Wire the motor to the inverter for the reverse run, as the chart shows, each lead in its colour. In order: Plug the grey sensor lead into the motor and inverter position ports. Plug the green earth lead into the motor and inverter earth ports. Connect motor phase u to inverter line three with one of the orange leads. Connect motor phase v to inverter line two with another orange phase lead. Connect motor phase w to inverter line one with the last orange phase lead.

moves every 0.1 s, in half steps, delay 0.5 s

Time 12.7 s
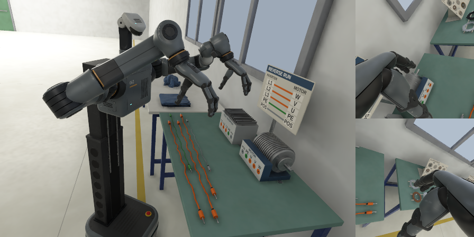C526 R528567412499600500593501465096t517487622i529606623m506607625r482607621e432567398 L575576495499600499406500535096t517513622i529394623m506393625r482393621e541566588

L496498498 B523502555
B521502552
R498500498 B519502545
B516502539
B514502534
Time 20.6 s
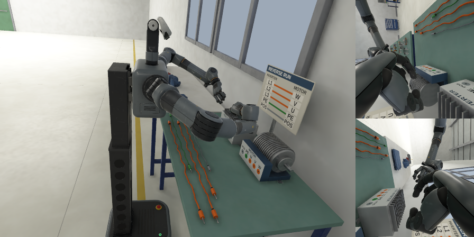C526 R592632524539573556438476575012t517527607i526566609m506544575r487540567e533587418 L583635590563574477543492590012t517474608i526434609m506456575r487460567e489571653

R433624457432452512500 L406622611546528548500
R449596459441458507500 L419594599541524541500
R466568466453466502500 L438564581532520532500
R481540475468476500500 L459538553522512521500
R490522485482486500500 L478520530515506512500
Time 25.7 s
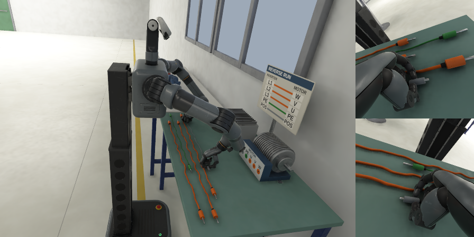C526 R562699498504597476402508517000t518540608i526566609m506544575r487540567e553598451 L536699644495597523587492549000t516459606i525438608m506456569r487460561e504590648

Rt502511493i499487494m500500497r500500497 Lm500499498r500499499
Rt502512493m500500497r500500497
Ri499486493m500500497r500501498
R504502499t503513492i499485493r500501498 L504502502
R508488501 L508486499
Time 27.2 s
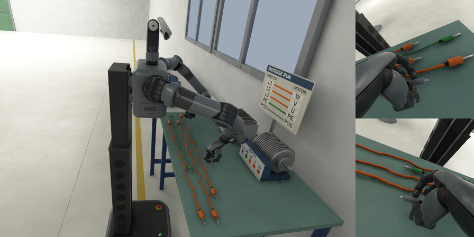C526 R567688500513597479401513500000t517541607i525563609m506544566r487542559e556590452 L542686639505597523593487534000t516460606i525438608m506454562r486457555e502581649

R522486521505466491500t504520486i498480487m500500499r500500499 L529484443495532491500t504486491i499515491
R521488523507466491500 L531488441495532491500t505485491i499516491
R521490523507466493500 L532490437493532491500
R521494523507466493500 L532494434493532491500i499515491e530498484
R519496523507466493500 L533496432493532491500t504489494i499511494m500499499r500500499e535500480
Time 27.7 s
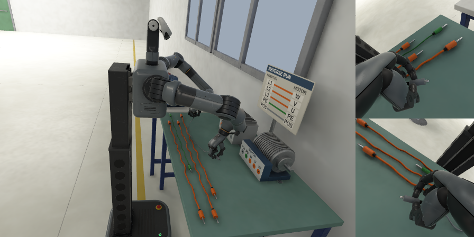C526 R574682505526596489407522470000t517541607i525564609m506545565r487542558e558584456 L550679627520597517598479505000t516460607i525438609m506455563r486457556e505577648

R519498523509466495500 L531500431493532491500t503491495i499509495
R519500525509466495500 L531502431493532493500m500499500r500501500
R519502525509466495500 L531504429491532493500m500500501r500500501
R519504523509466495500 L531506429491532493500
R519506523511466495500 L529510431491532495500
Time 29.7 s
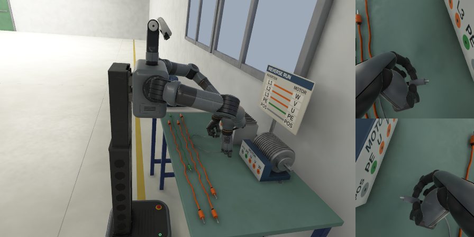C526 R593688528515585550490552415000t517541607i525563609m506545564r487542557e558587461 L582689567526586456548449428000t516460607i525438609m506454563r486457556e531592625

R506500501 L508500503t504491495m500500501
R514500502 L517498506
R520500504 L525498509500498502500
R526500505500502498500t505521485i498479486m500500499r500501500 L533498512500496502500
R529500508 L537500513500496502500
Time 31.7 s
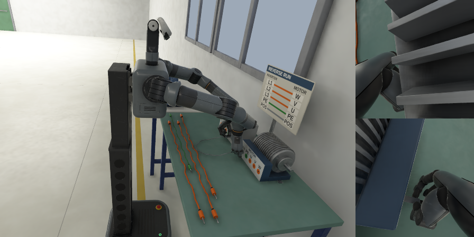C526 R610689531517584551490553416000t516542607i525563609m506545563r486543557e558592469 L602689572525587457552451430000t516460607i525438609m506454563r486457555e536596615

R527496507 L526500505t509481487i499521486
R529498508 L530500506
R529498508t507518487i498480487 L526500505
R523498507 L524498505t508482488
R520496504 L518498504
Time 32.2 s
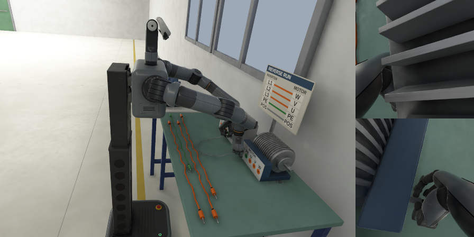C526 R612689531517585551489553416000t514543606i525563608m506545563r486543557e558594471 L604689573525587457552451430000t513458606i525438609m506455564r486457556e537597613

R510496503500498498500 L510498503
R506496503 L508498503
L508498503
hold
L508498503
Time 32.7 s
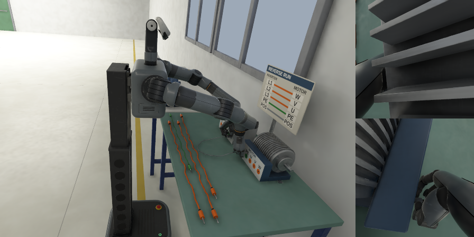C526 R613689532517585551489553416000t513544605i525563608m506545563r486543557e558594472 L605689573525587457553451431000t512457605i525438609m506455564r486457556e538597612

hold
Rt504509495i499489495 Lt504491495i499512494
Rt500500501i500499500 Lt500499500i500501500
Rt500499500i500501500 Lt500501500i500499500
Rt500498500i500501500 Lt500502500i500498500
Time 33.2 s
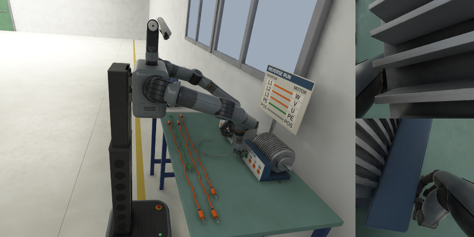C526 R613689532517585550489553416000t513544605i525563608m506545563r486543557e558594471 L605689573525587457552450431000t512458606i525438609m506455564r486457556e537597613

Rt500497499i500501499 Lt501503500i500498500
Rt500497500i500502500 Lt500504500i500498500
Rt502488501i501507500m500499504r500498504 Lt503514501i501493500m500501504r500502504
Rt504487502i501507500m500500506r500498506 Lt504516501i501495499m500501507r500503506
Ri500504500m500500506r500498507 Lt505517502i500498500m500502507r500503507
Rt503494501i500499500m500500506r500499505 Lt506512502i500502500m500500506r500501506
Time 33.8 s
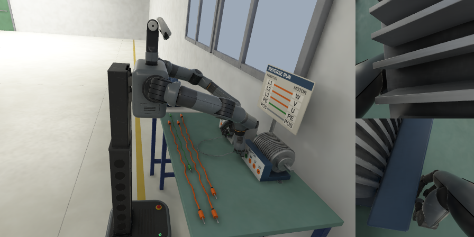C526 R614688532517584551490553416000t512542606i526565609m506545563r486543557e558593471 L606689573526587457552450431000t511459606i525436609m506455564r486457556e537597614

R497492494i500496500m500500505r500499504 L499488506t506508500i500503500m500499505r500500504
R490476483i499495500m500499505 L492470515t506504500r500500503
R480458465498502502500t501499500r500500502 L476454527502500502500t505501499
R466442447496504503500m500500502 L455440539504500499500t504499499i500501500m500500501r500500501e472444561
R456442436494506503500i500499500 L434440546509502495500t501497499
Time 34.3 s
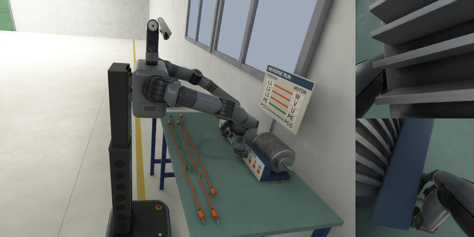C526 R614688532517584551490553416013t516528607i526571609m506544570r487541564e558593471 L605689573526586457551450430016t515477607i526431609m506457571r487460564e537597614

R448452429493506505500 L420454546509502493500t497495500
R451470438495506505500e485458444 L425472539507502495500t497495500e469474540
R464486453495504505500 L444486529506500497500t497496500e463472540
R479498471 L466496518t499498501
L485502508502500500500t499499501
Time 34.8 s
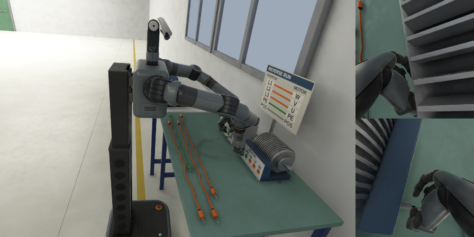C526 R608678523518586549487551415012t517527607i526567609m506544575r487540567e558582458 L599679579527587459550451429018t521479606i526434609m506456575r487460567e531585627

R500500498500502502500
hold
R498500500500500500500
hold
hold
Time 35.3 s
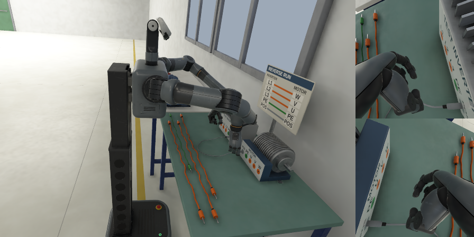C526 R598673511516588545483547414012t517527607i526566609m506544575r487540567e555576448 L584673588531588464547453426012t518474607i526434609m506456575r487460567e523579636

Lt500503504i500496506m500500504
Lt499513512i501484514m500495522
Lt499528516i502469515m500471543
Lt500535511i503469509m500448544
Li502476501m500447528
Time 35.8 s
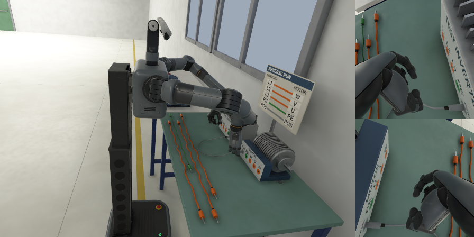C526 R598673511516588545482547414012t517527607i526566609m506544575r487540567e555576448 L584673588531588464548453426012t517473607i526434609m506456575r487460567e523579636

Lm500461508
Lt500505499m500481500
hold
hold
Ri500500501
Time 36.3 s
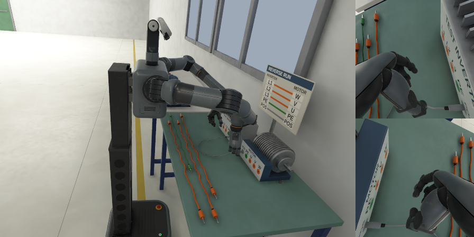C526 R598673511516588545482547414012t517527607i526566609m506544575r487540567e555576448 L584673588531588464548453426086t516508623i529398625m506412625r487460567e523579636

Rt500496505i500506507m500500506
Rt499484514i501519515m500506525
Rt499472515i503533514m500530544
Rt500469510i503529507m500556542
Rt501475502i502521500m500553525
Rm500537506
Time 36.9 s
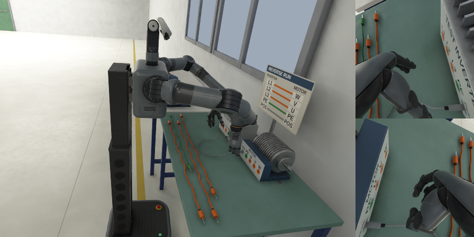C526 R598673511516588545482547414012t517527608i526566609m506544575r487540567e555576448 L584673588531588464548453426096t517512622i529396624m506393625r487460567e523579636

Rt500494498m500516499
hold
Rm500503500
R496498500498502500500t500510501i499492501m500494500 L493496505500498500500t500490502i500504501m500505500
R482494498496510501500t500516502i499486501m500488500 L480488516502492502500t500484502i499510501m500510500
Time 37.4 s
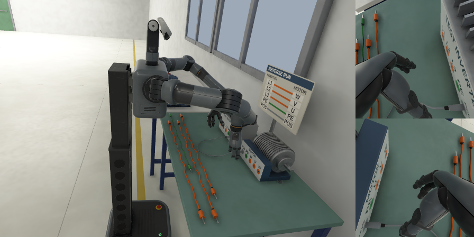C526 R598673511516588545482547414093t517491623i529604624m506596625r487540567e555576448 L584673588531588464548453426096t517512622i529396624m506393625r487460567e523579636

R466492500494516503500t500519502i499485501m500488500 L460480529505484505500t500483501i499510500m500512500
R450490498489524505500t500515501i499488500m500487500 L440476547509476507500t500488500i499508499m500512500
R438488498487528504500t500513500i499488500m500487500 L426474557509472509500t500490500i499507499m500512500
R434488498489526505500t500511500i499488500m500488500 L422478561509472511500t500488500i499511500m500512500
R434490496489526507500t500511500i499488500m500488500 L420484563507474511500t500485500i499512500m500512500
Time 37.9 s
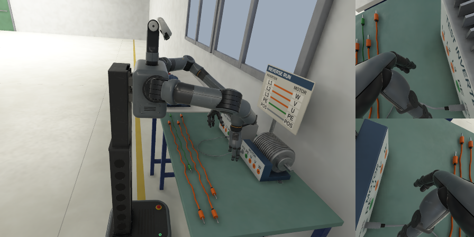C526 R598673511517588544481546414094t517492622i529601624m506603624r487540567e555575448 L583673589531588465549453426094t517508623i529399625m506396625r487460567e521578637

R436492494489526509500t500510500i499488500m500488500 L422488561507474511500t500487500i499511500m500512500
R436494496491526509500t500509500i499488500m500488500 L422492561507474511500t500491500i499511500m500512500
R436496496491524507500t500509500i500495500m500488500e501494504 L422496563507474511500t500499500i499511500m500511500
R434498496491524509500t500502500i499495500m500495500 L419498565506474513500t500498500i499505500m500505500
R434498496491526509500t500503500i500497500m500495500 L421502565504476513500t500500499m500501500
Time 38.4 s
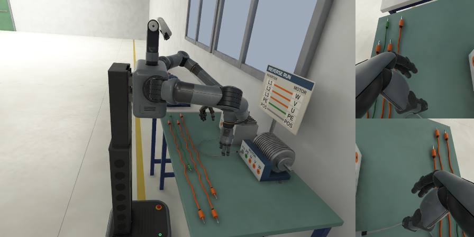C526 R583670510522593531459537417052t517514624i527581625m506583624r487540567e555573449 L565667603531593479568463436056t517487624i527415625m506415625r487460567e508572646

R434502496491526509500t500504499i500496499m500498499 L422506563504476513500t501489498i500504499m500504499r500500499
R436504496493526511500t500501500i500498500m500499500 L424508561504474513500t500498500i500503500m500502500r500499500
R436506494493526511500t500503499i500498500m500499500 L422512561504472513500t500493499i500505499m500504499r500500499
R438510494493526511500t501509498i500495499m500496499r500500498 L424514563502472512500t500503501i500500501m500500501r500500501
R438514496494528513500t499500500i500501500m500499500r500499500 L426520563502472512500
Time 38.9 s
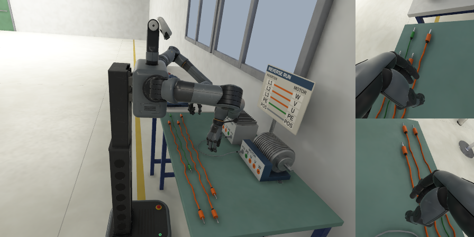C526 R565669508521596517438526427027t517525624i525568625m506568624r487540567e556573449 L544665621525596491584474453032t517477624i526429625m506430625r487460567e490567652

R440518497494530513500i500502500r500500501 L426526561502470514500t500504501
R446522495494532513500t499495501m500502501r500500501 L430530558502468516500
R452528496494532515500 L439536551500468516500i500500499
R460534495496532516500 L452540542498468516500
R470540496498532516500 L464546534498468516500
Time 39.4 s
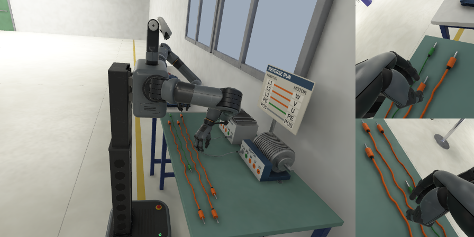C526 R545671506513599504417513445015t517533622i525563624m506564624r487540566e555577449 L520669640514599500597486478025t517473623i525432625m506432625r487460567e475564653

R480540498498530514500 L477544523498472514500
R492532499499522510500 L488534513499478510500
R498522498499514506500 L498522504500486504500
hold
R498502500
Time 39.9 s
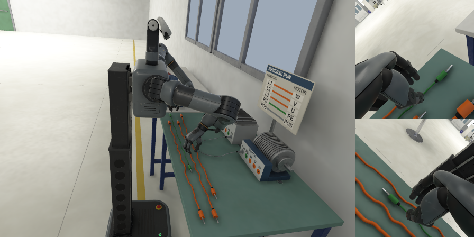C526 R533680505500600497404499473022t516528623i525566624m506566625r487540567e554586445 L505680653499600502600501509027t517475624i525431624m506432625r487460567e475567654

L498498500500500500500
hold
R502502496 L500502502
R506506487 L499506508
R509516477e497498492 L498512518
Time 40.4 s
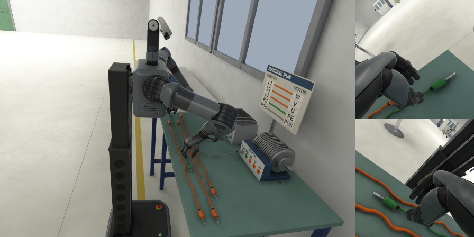C526 R531685505494600497401494484022t516528623i525566624m506566625r487540567e553591444 L503685655494600501598506520027t517475624i526431624m506432625r487460567e479571654

R512526469 L495524526e516512500
R512534471500498500500 L495534528e524514499
R506538481 L497536524e524518499
R503534490 L498534516e516524500
R500522496 L499524508
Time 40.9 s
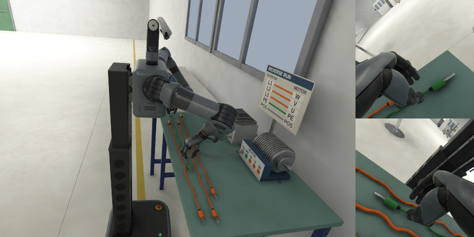C526 R532686502495600497401494484022t516528623i525566624m506566625r487540567e552591443 L503686657494600501598506520027t517475624i526431624m506432625r487460567e480572654

R498512500 L498514504
R498506500
hold
R500504500500500502500
Rt501504500i500496500m500496500 Lt500495500i500503501m500506500
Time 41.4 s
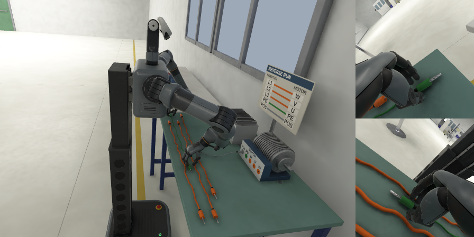C526 R534694498494600497402494483022t516528623i525566624m506566625r487540567e551594443 L502695662494600500598506520027t517475624i526431624m506432625r487460567e485577654

Rt500504500m500495500 Lt500494500i500504500
Rt500504500i500496500m500495500 Li500505500m500506499
Rt500504500i500495500m500495500 Lt500494500i499506500m500506500
Rm500495500 Lt500494500m500506500
Rt500504500i500495500m500495500 Lt500493500i500505500m500505500
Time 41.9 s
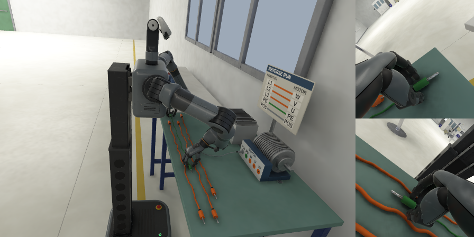C526 R534695498495600497402494483022t516528623i525566624m506566625r487540567e551594443 L502695662494600501598505520027t517475624i526431624m506432625r487460567e485577654

Rt501503499i500499499m500499499 Lt501492499i499506499m500506499
Rt501512496i500495498m500496497r500500498 Lt501497499i499506500m500501499
Rt502521492i499491496m500492495r500500497 Lt501493498i500502499m500502499
Rt503524491i499489496m500490495 Lt502483495i500505498m500506497r500500498
Rt503522492r500500497 Lt503475492i499508496m500510496r500500497
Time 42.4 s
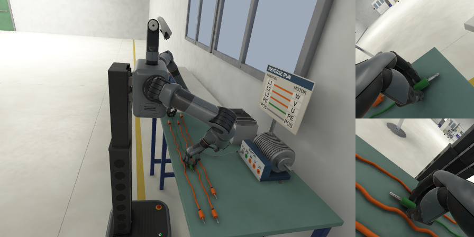C526 R534695498495600497402494483013t516531624i525560625m506559625r487540567e551594443 L502695662495600501598505520014t516471624i525439625m506441625r487460567e485577654

Rr500500497 Lt503472490i499512495m500511494
Lm500511494r500500497
Rr500500497 Lr500500497
hold
Lr500500497
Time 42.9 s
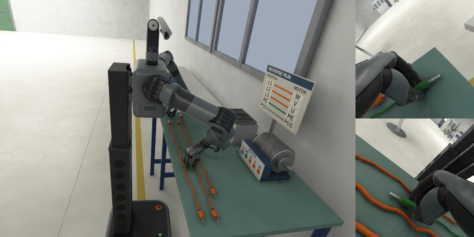C526 R534695498495600497402494483009t516534623i525560624m506558624r487540564e551595443 L502695662495600501598505520010t516468624i525441625m506443625r487460566e485577654

Ri499488496m500490495r500501497
R502494502 L502496498
R510476503 L511478495r500499497
R520458504500496500500 L523458491500502500500
R530448506500488498500t503522492r500501499 L534448482500510498500
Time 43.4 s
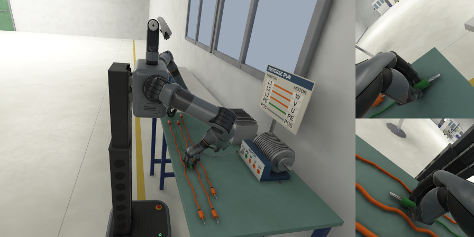C526 R534695498494600497402494483009t516534623i525560624m506558624r487540560e551595443 L502695662494600501598505520008t516467624i525441625m506444624r487460561e485577654

R537448507502480496500 L543446475500520498500
R541454509503472494500 L550452470500530496500r500499499
R541462511501468494500 L553462466501534494500
R543468511501466494500 L555468461499534494500
R543472511502466496500 L558472457499534496500
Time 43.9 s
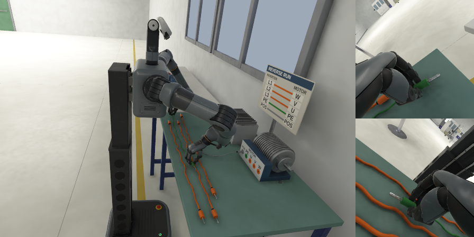C526 R539686499495600497403495477009t516534623i525560625m506558624r487542557e552590443 L508686660495600501599505515008t516467624i525441625m506443624r487459558e483573654

R545476512504466497500 L561476449499534496500
R547480512505466495500 L564480441499534494500
R549484512503466494500 L564482437499534494500
R547486512503466494500 L565486434499534494500e552502486
R547490512505466495500 L565492430497534496500
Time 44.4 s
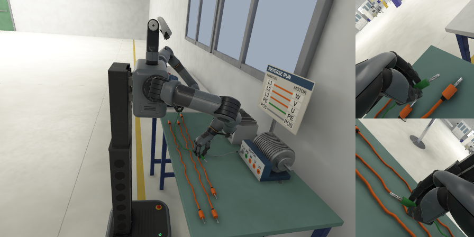C526 R551677502500600499414500449009t516534623i525560625m506558624r486542556e555583448 L523676649501600501599499483008t516467624i525441625m506443624r486458557e485569653

R547494512506466497500 L565494428497534496500
R545498512504468497500 L564498423497534494500
R541502511504468497500 L562502421497534494500
R541504511506468497500 L560504423495534495500
R541506513506468497500 L558506423495534495500
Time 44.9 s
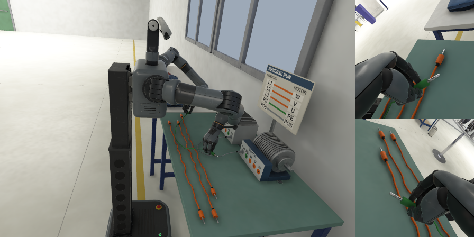C526 R564673505504600505435506424009t516534623i525560625m506558624r486542556e557579455 L541673631506600498588494452008t516467624i525441625m506443624r486458557e498570650

R539510511506466497500 L556510422495534495500
R537514511506466497500 L558514423497534496500
R537516511506466497500 L556518426497534496500
R535520508506466499500 L551520430495534495500
R533522508506466499500 L548522437492534497500
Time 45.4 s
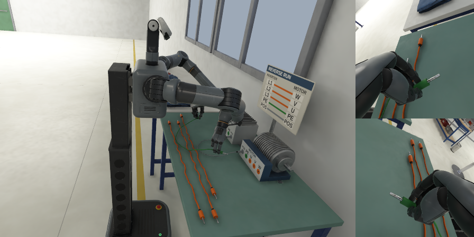C526 R576674509504599511461512409009t516534623i525560625m506558624r486542556e558578459 L557674610509599491568488427008t516467624i525441625m506443624r486458557e514575643

R529524508506468499500 L545526445492534497500
R529526508506468499500 L540528457494534497500e531510464
R527530507506472501500e501508510 L536530468496530498500e524512469
R524528505504484500500 L531528480496516498500
R520522504 L521524491
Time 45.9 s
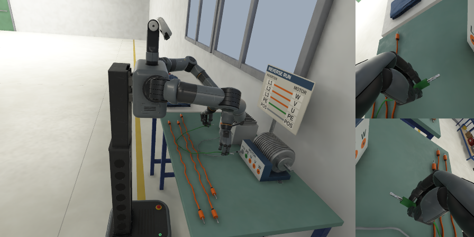C526 R586679511500598518492518402009t516534623i525560625m506558624r486542556e559579462 L572679591507598484541482410008t516467624i525441625m506443624r486458557e528581631

R510512503 L510512499
hold
R498498500
hold
hold
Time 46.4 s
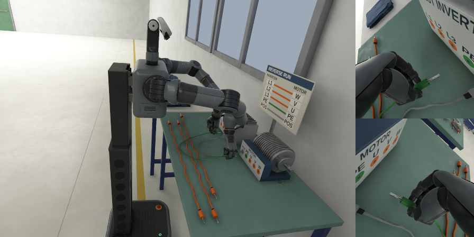C526 R592686513496598521508521403009t516534623i525560625m506558624r486542556e559583465 L580687584505598480525479405008t516467624i525441625m506443624r486458557e534585623

R510500501 L510500501
R522500505500500498500 L520500502
R527500507 L526498501
R531498508500500498500 L530496502500498500500
R533498506500500498500 L532496504
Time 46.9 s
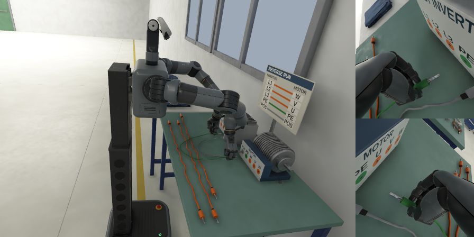C526 R592686513497598521508521403009t516534623i525560625m506558624r486542556e559583465 L580687584506598480525479405008t516467624i525441625m506443624r486458557e534586623

R533498506 L532498504
R530500506500500498500 L528498503
R524500505 L522498505500500500500
R520500504 L518500502
R518500504 L516500502
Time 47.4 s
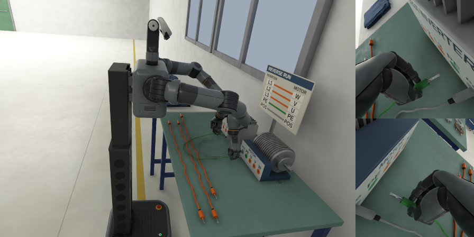C526 R600686515498598521509521403009t516534623i525560625m506558624r486542556e559585469 L587686585506598480526479406008t516467624i525441625m506443624r486458557e536587620

R516500502 L518500504
R518498502 L520500504
R522500505 L522500505
R524500505 L524498505
R528500503 L528498505
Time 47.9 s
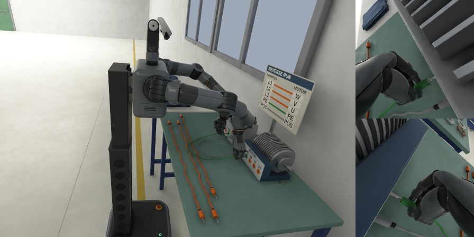C526 R607686516498598521509521403009t516534623i525560625m506558624r486542556e559587473 L593686586505598480526479406008t516467624i525441625m506443624r486458557e537588617

R535500506 L532500504
R535504506 L537502507
R541504507 L543502509
R533506506 L533504506
R520504502 L522502505
